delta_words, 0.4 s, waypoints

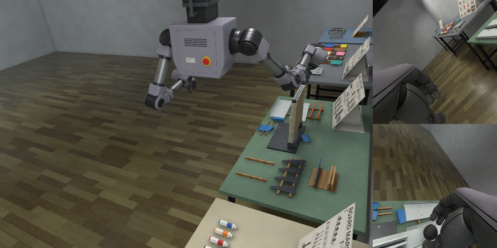R 683 755 1766, 1 100 0, -29 0 96, 36, tips 15 21 124, 23 72 126, 5 73 125, -11 40 66, -27 37 60. L -43 800 1913, 4 96 27, -58 24 -78, 25, tips 15 -27 124, 22 -67 125, 5 -66 125, -11 -40 66, -27 -38 59. Base. Camera 1095, -5 49 87, 99 10 0

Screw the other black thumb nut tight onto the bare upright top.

R left 1 ccw 1 close 7t500504500i499494500m500495500r500499500l499500500 L left 1 tipaway 0 open 1t500500500i500499500m500500500r500500500l500500500 B500500500
